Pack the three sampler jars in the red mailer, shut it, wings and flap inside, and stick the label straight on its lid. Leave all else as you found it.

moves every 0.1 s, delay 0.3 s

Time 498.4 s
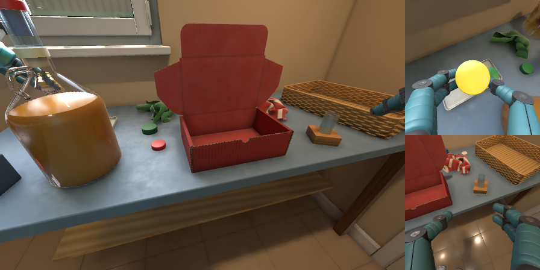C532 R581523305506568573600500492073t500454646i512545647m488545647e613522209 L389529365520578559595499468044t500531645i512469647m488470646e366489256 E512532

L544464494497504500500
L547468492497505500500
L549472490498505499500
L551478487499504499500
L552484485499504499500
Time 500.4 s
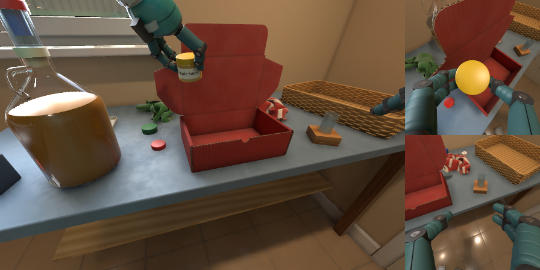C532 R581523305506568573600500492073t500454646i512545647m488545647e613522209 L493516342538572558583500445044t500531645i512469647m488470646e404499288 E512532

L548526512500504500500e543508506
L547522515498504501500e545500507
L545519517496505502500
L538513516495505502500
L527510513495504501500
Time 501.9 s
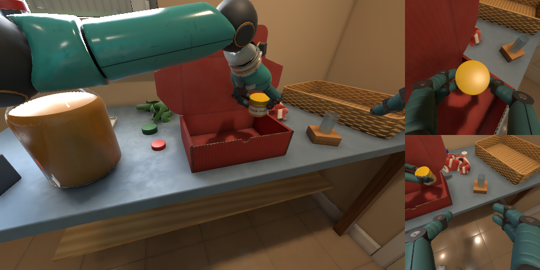C532 R581523305506568573600500492073t500454646i512545647m488545647e613522209 L537542353544574550575500434044t500531645i512469647m488470646e445505292 E512532

L500524501e505506495
L500519500e504507496
L500511500
L500508500500500501500t500488497i500510498m500509498
Lt500496499i500503499m500503499
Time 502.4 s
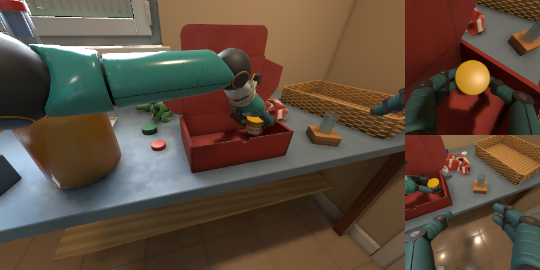C532 R581523305506568573600500492073t500454646i512545647m488545647e613522209 L538559355544574550575499434044t500531645i512469647m488470646e448510289 E512532

Lt500501500i500499500m500499500
Lt500502500i500498500m500498500
Lt500503500i500497500m500497500
Lt500504500i500496500m500496500
Lt500508500i500492500m500492500
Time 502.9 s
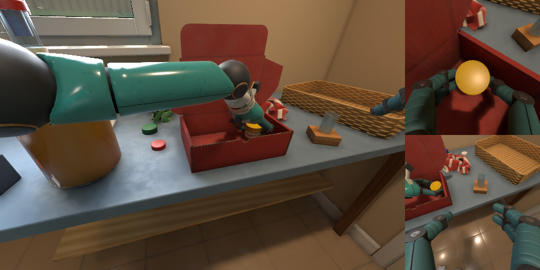C532 R581523305506568573600500492073t500454646i512545647m488545647e613522209 L538563356544574550575500434046t500532645i512468647m488469646e449511288 E512532

Lt500508501i500493500m500494501
Lt500505501i500496500
Lt500502500
Lm500499500
hold
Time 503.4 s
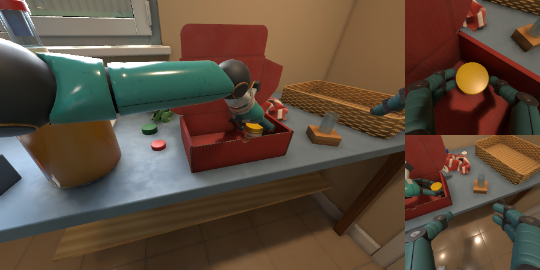C532 R581523305506568573600500492073t500454646i512545647m488545647e613522209 L538562356544574550575500434061t500540645i512461647m488462646e449511288 E512532

hold
L499491498
L497480496
L493467494
L489460491t500504500i500496500m500496500
L482458488501500499500i500495500m500495500e472490508
L475461486502500499500t500504500
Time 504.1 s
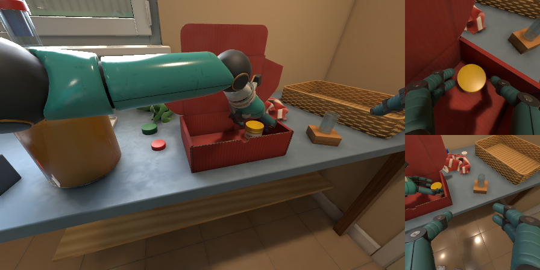C532 R581523305506568573600500492073t500454646i512545647m488545647e613522209 L537557354544574550575500434065t500542645i512460647m488460647e447511289 E512532

L466464485502499500500
L461467485502498500500
L458468486501498501500
L458469487e462486500
L457468490498498502500e463481500
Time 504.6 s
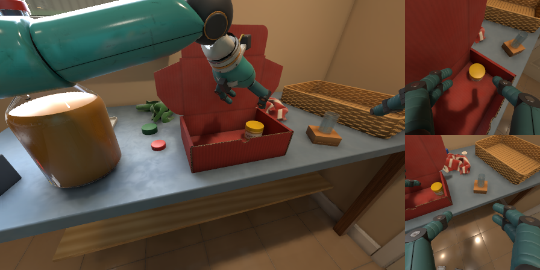C532 R581523305505568573600500492073t500454646i512545647m488545647e613522209 L524536347544573553576502435073t500546645i512455647m488455647e432507292 E512532

L456469493497497502500e466480499
L455470498497498502500e467478498
L453474504496499503500
L452477510495499503500
L452483515494499503500
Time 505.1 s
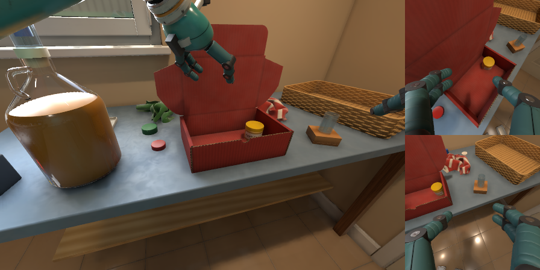C532 R581523305505568573600500492073t500454646i512545647m488545647e613522209 L501519342540574554579503438074t500546645i512455647m488455647e412500291 E512532

L452490521494500503500
L452495525495500503500
L452501527495501502500
L453506527496501501500
L453511527497501501500
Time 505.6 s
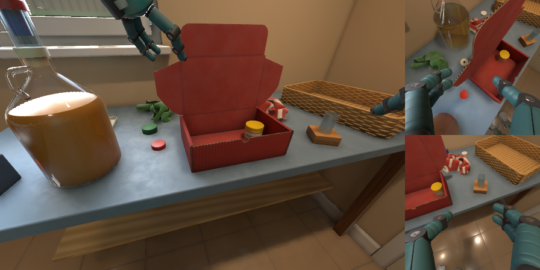C532 R581523305505568573600500492073t500454646i512545647m488545647e613522209 L475510349535581547579501439074t500546645i512455647m488455647e396489288 E512532

L454514527497500501500
L454518525498500501500e491497493
L453520522
L452522517
L452524513
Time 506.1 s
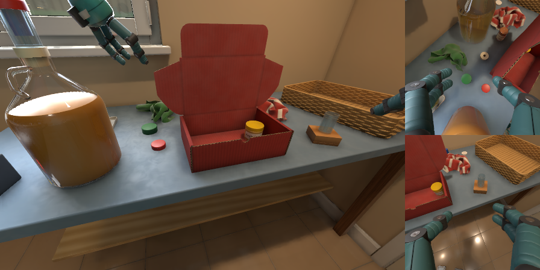C532 R581523305506568573600500492073t500454646i512545647m488545647e613522209 L451515363535585540578498437074t500546645i512455647m488455647e388486283 E512532

L451524509501498500500
L451525504502497500500
L452525499502497500500
L451524495502498500500
L451524492503498500500
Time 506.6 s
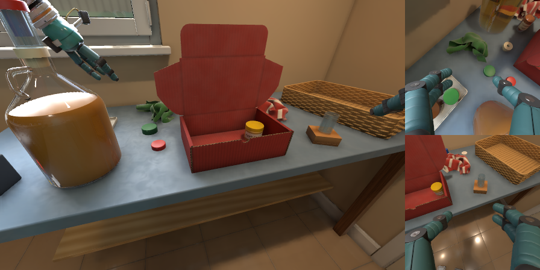C532 R581523305506568573600500492073t500454646i512545647m488545647e613522209 L425527371535585540579497438074t500546645i512455647m488455647e383488278 E512532

L451525489503497500500
L452524488502497500500
L456523489
L464519491501499500500
L474515493
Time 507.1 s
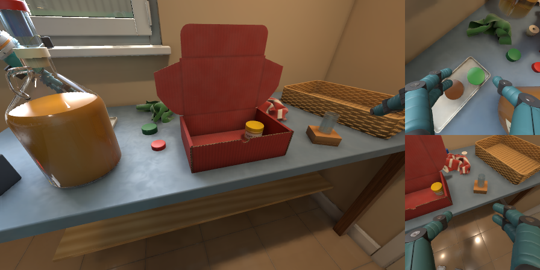C532 R581523305505568573600500492073t500454646i512545647m488545647e613522209 L399540367533583545581499442074t500546645i512455647m488455647e375492267 E512532

L486508497
hold
hold
hold
L501506502502500499500
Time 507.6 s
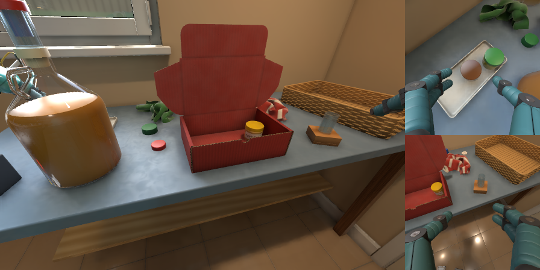C532 R581523305506568573600500492073t500454646i512545647m488545647e613522209 L385548364533582547582500442074t500546645i512455647m488455647e372495262 E512532

L502514505503500498500
L504522507504500497500e507513503
L505524510506500496500
L505525509505500497500
L505522508504499498500
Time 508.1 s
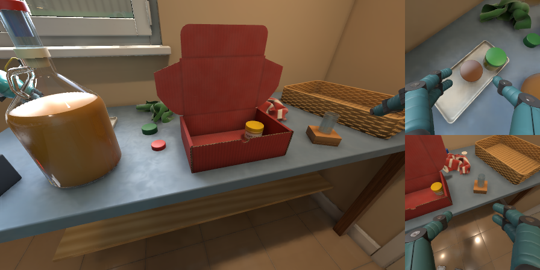C532 R581523305506568573600500492073t500454646i512545647m488545647e613522209 L386551365535580549582500442074t500546645i512455647m488455647e373497263 E512532

L503517506
L502512504
hold
L501502500
hold
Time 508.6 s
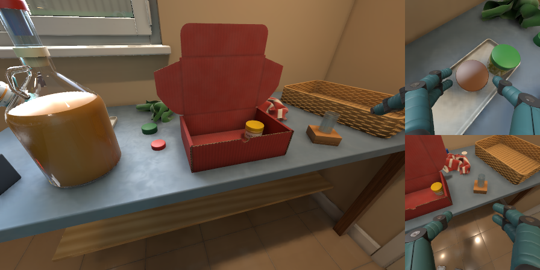C532 R581523305506568573600500492073t500454646i512545647m488545647e613522209 L388562370538574555582500443074t500546645i512455647m488455647e379505265 E512532

Lt500495500i500504500m500504500
Lt500488500i500512500m500512500
Lt500488500
Lt500488500i500512500m500512500
Lt500498500i500502500m500502500
Lt500494499i500505499m500505499
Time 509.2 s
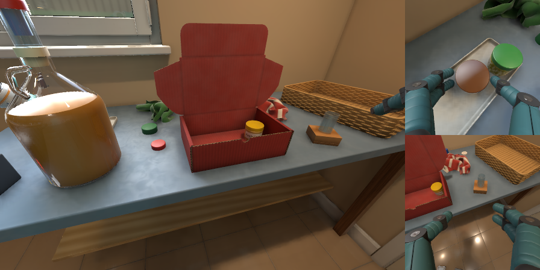C532 R581523305506568573600500492073t500454646i512545647m488545647e613522209 L388563370538575555582500443061t500539645i512461647m488461647e380505266 E512532

Lt500488497i500509498m500508498
Lt500484496i500513497m500511497
hold
Lt500484496i500515497m500512498
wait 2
L500492500
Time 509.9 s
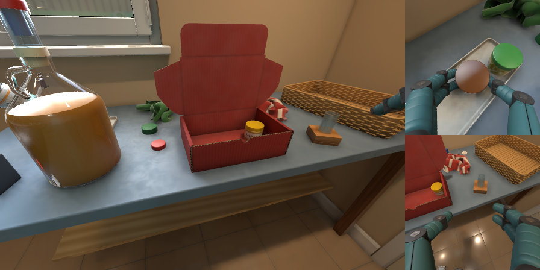C532 R581523305506568573600500492073t500454646i512545647m488545647e613522209 L388563370538575555582500443045t500531645i512468646m488470646e380505266 E512532

L501484500
L504473501
L509466500
L517460501
L525459501499501500500
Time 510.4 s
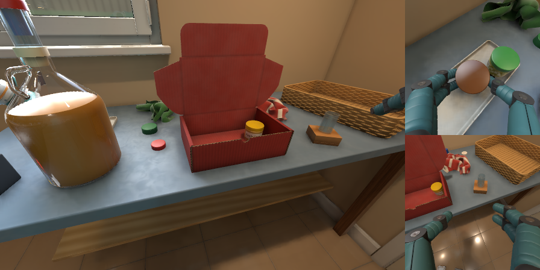C532 R581523305506568573600500492073t500454646i512545647m488545647e613522209 L388560370538575555582500443045t500531645i512468646m488470646e379504265 E512532

L533458501497501500500
L537459502497501501500
L539460502496501501500e502478513
L540462501496501501500
L541463499496501501500
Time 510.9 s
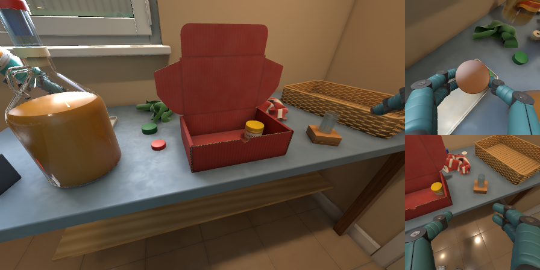C532 R581523305506568573600500492073t500454646i512545647m488545647e613522209 L399540370538576553582500443045t500531645i512468646m488470646e374495265 E512532

L543466497496501501500
L544467495496500501500
L545469492497500501500
L546472488498501501500
L546475485498501500500
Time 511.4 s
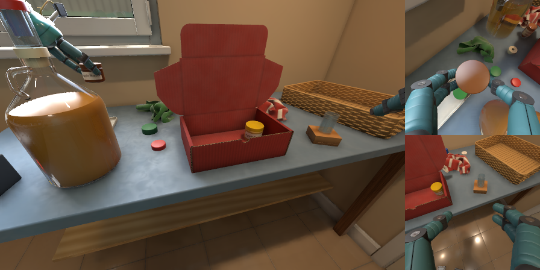C532 R581523305506568573600500492073t500454646i512545647m488545647e613522209 L420520370535581547581498442045t500531645i512468646m488470646e377486272 E512532

L546478482
L547481478500499499500
L547486476501499499500
L547491474502499499500
L547499474502499498500e513504509
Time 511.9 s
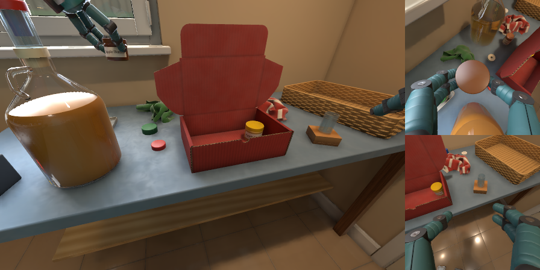C532 R581523305506568573600500492073t500454646i512545647m488545647e613522209 L444506363534583544581497442045t500531645i512468646m488470646e383482280 E512532

L547505475503499497500e515508510
L547512478504499497500e519514510
L547519481504499497500e523519511
L546521487504499497500e527520510
L544528491503499498500e530523509
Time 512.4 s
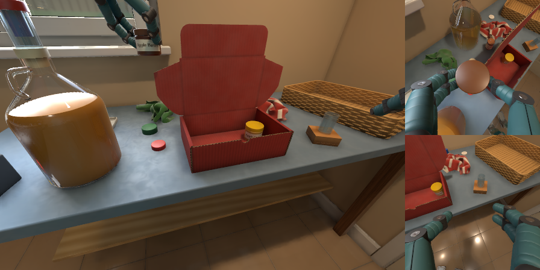C532 R581523305506568573600500492073t500454646i512545647m488545647e613522209 L469503350534580549583498444045t500531645i512468646m488470646e390483285 E512532

L544530496503499498500e532524508
L542534500502499499500e534524506
L542534504502499499500e536522505
L541532507e537518503
L540534508500498500500e539516503
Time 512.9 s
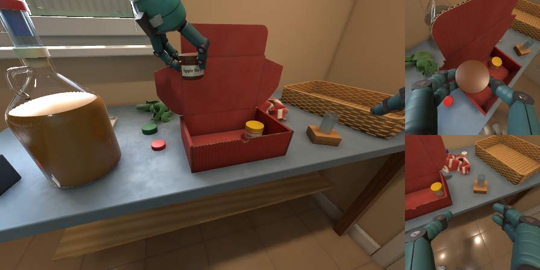C532 R581523305506568573600500492073t500454646i512545647m488545647e613522209 L494516344536575555584498446045t500531645i512468646m488470646e405495290 E512532

L538530509500498501500
L532525508
L523517506500499501500
L512509503
hold
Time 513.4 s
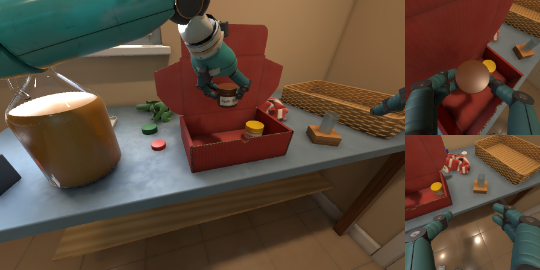C532 R581523305506568573600500492073t500454646i512545647m488545647e613522209 L516534347535574557586499449045t500531645i512468646m488470646e425504292 E512532

hold
hold
L496505499
L494513499501499500500
L495525501
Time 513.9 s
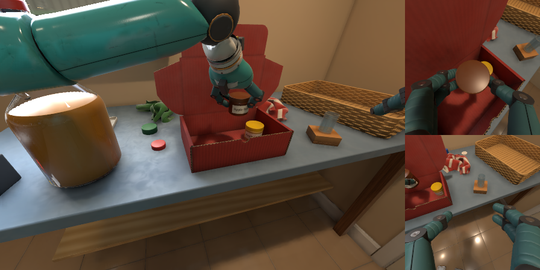C532 R581523305506568573600500492073t500454646i512545647m488545647e613522209 L522539349534575557586500449045t500531645i512468646m488470646e433506292 E512532

L499533503e500511493
L500536503e502511493
L501533503e504511493
L501528501
L501521501
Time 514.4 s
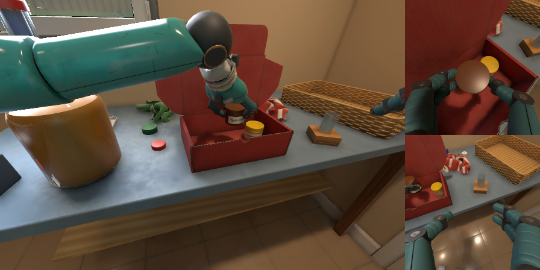C532 R581523305506568573600500492073t500454646i512545647m488545647e613522209 L520548349533574558587500450045t500531645i512468646m488470646e431510290 E512532

L500514500
L499509500t500488497i500510498m500509498
L500504500t500496499i500503499m500503499
Lt500501500i500499500m500499500
Lt500502500i500498500m500498500
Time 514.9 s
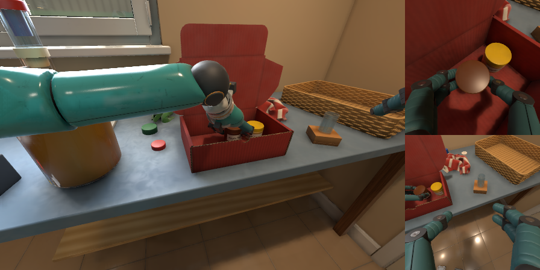C532 R581523305506568573600500492073t500454646i512545647m488545647e613522209 L521562350533574558587500450045t500531645i512468646m488470646e433515286 E512532

Lt500503500i500497500m500497500
Lt500504500i500496500m500496500
Lt500508500i500493500m500492500
Lt500506500i500495500
hold
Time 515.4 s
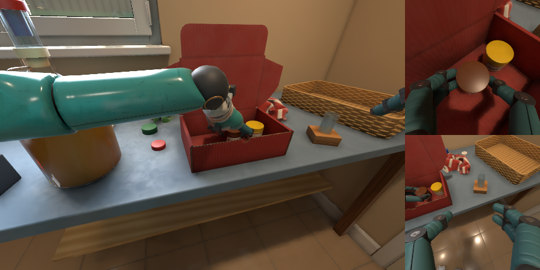C532 R581523305506568573600500492073t500454646i512545647m488545647e613522209 L521563350533574558587500450050t500534645i512466646m488468646e433516286 E512532

hold
hold
hold
L499490498
L497478496
L495465492e489488508
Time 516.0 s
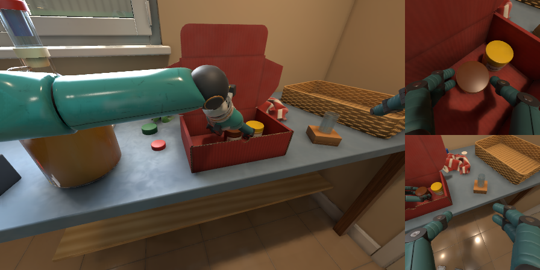C532 R581523305506568573600500492073t500454646i512545647m488545647e613522209 L521563350533574558587500450063t500541645i512460646m488461646e433516286 E512532

L491458488t500504500i500496500m500496500e485485509
L483457485501499500500t500505500i500495500m500494500e479487506
L475459483502498500500e474489502
L467463483502497501500e470489500
L461464486501497501500e467486499
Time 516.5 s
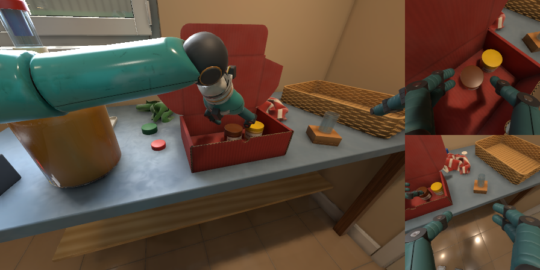C532 R581523305506568573600500492073t500454646i512545647m488545647e613522209 L518550347533574558587500450065t500541645i512460646m488460646e429511289 E512532

L458466491499497502500e466482500
L457465497497498503500e468477501
L456465504495498503500e470473501
L455467510493498504500e472471500
L455471516491499504500e475471498
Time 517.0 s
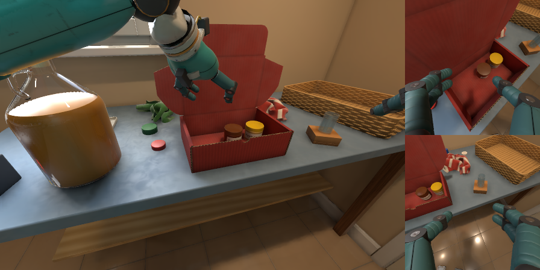C532 R581523305505568573600500492073t500454646i512545647m488545647e613522209 L500529339530573562589503454073t500545645i512456646m488455646e412504289 E512532

L455476523491499503500e478473497
L454483528492499503500
L454489531492499503500
L454495532493500502500
L454502532494500501500
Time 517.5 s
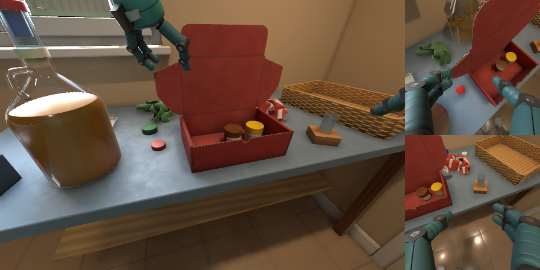C532 R581523305506568573600500492073t500454646i512545647m488545647e613522209 L477513345523582553590503456073t500545645i512455646m488455646e398490288 E512532

L454510531495500501500
L453515529496499501500
L453521524497499500500
L453525519
L453529514499499500500
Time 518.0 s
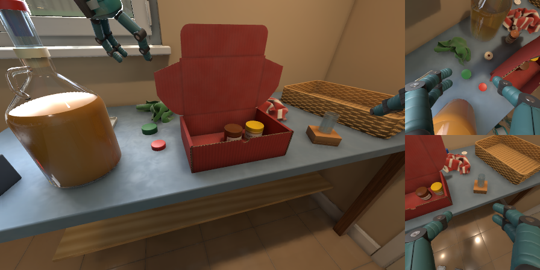C532 R581523305506568573600500492073t500454646i512545647m488545647e613522209 L452512362521589541590499456073t500545645i512455646m488455646e391484286 E512532

L454531509
L455535504e486507486
L457537500501499500500
L460538496502499501500
L464539492502499501500
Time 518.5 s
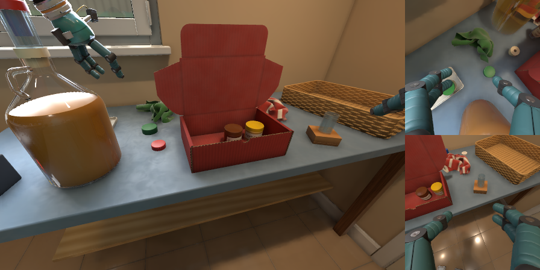C532 R581523305506568573600500492073t500454646i512545647m488545647e613522209 L427526371521590538590497457073t500545645i512455646m488455646e386487282 E512532

L471532492502499501500
L479523493502500502500
L489512496
L497504499
hold
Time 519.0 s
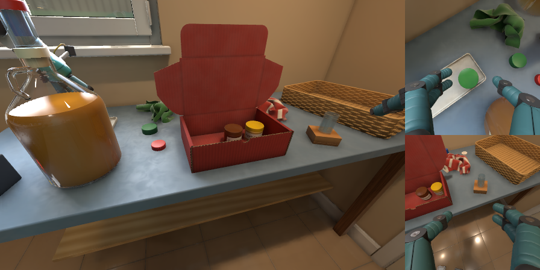C532 R581523305506568573600500492073t500454646i512545647m488545647e613522209 L407545369520589540591498458073t500545645i512455646m488455646e379493273 E512532

hold
L501506501
L503512502
L505519503
L505522504
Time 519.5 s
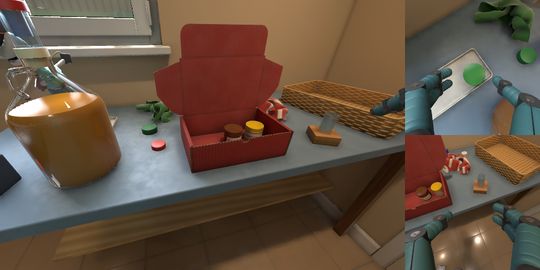C532 R581523305506568573600500492073t500454646i512545647m488545647e613522209 L405549368519589541590500457073t500545645i512455646m488455646e378494271 E512532

L504523504
L503521503
L502516501501499500500
L501510500
L500505500
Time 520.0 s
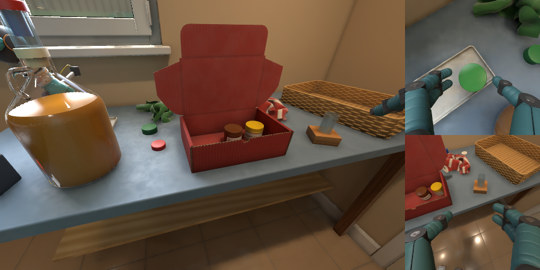C532 R581523305506568573600500492073t500454646i512545647m488545647e613522209 L406558369519589540590500457073t500545645i512455646m488455646e382499273 E512532

hold
hold
Lt500495500i500505500m500505500
Lt500487500i500512500m500513500
Li500512500
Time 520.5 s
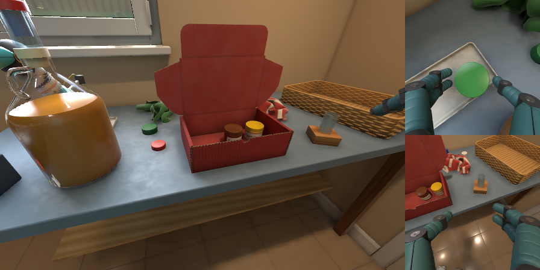C532 R581523305506568573600500492073t500454646i512545647m488545647e613522209 L407563370519589541591500458073t500545645i512455646m488455646e384501273 E512532

Lt500488500i500512500m500512500
Lt500499500i500501500m500501500
Lt500493499i500505499m500505499
Lt500488497i500509498m500509498
Lt500483496i500513498m500513498
Li500513498
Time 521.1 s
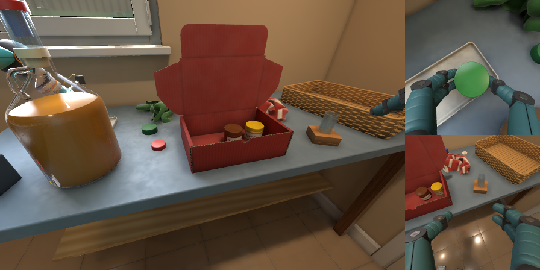C532 R581523305506568573600500492073t500454646i512545647m488545647e613522209 L407563370519589541591500458047t500532645i512468646m488468646e384501273 E512532

Lt500484496i500513498m500513498
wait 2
L500492500i500513497
L501482500
L504471501500501499500
L508463500499502499500
L517457500498503499500e496479507
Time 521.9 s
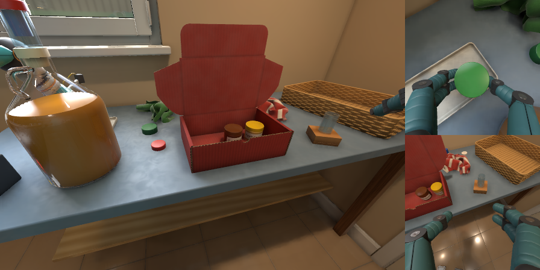C532 R581523305506568573600500492073t500454646i512545647m488545647e613522209 L407561370519589541591500458044t500530645i512469646m488470646e383501273 E512532

L524454499497504499500
L529455498497505499500
L533454497497505499500
L535456495496504500500
L537457493497504501500
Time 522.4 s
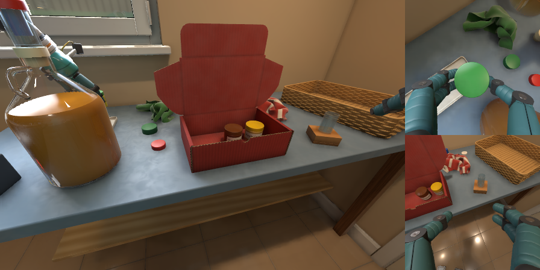C532 R581523305506568573600500492073t500454646i512545647m488545647e613522209 L415540369522590538589498454044t500530645i512469646m488470646e381492275 E512532

L538461489498505501500
L540464486498505500500
L542468481498504500500
L543473477500504500500
L543480473501504500500
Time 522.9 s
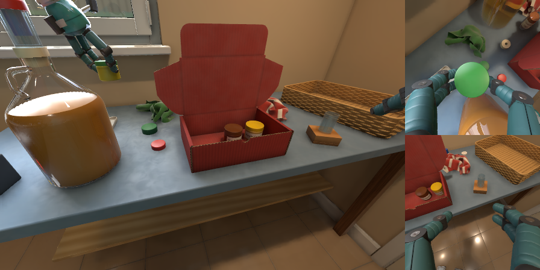C532 R581523305506568573600500492073t500454646i512545647m488545647e613522209 L434518365524592532585496447044t500530645i512469646m488470646e386483282 E512532

L543486470501504499500e505497504
L544494467502504499500
L543501466503504498500
L542509465503504498500
L541514466503504498500
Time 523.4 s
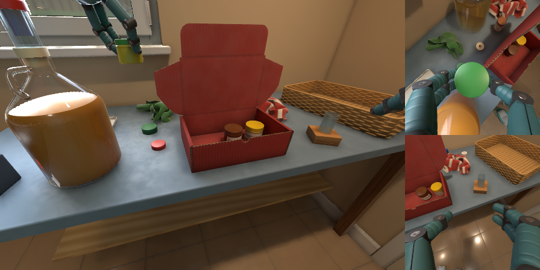C532 R581523305506568573600500492073t500454646i512545647m488545647e613522209 L457507351526592531581497441044t500530645i512469646m488470646e391480287 E512532

L541521468503504498500
L540525470502504498500
L539528472502504498500
L538530473502504498500
L538531474502503498500
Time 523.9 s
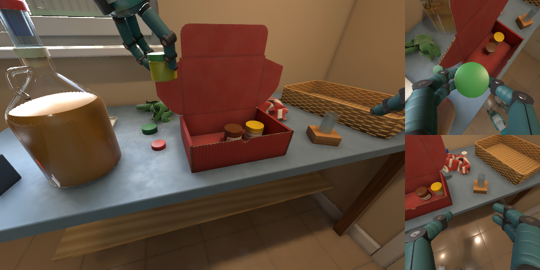C532 R581523305506568573600500492073t500454646i512545647m488545647e613522209 L480514334531589535576499435044t500530645i512469646m488470646e396487288 E512532

L536529477502503498500
L530524481502503499500e519516501
L521518486
L511509492501501500500
hold
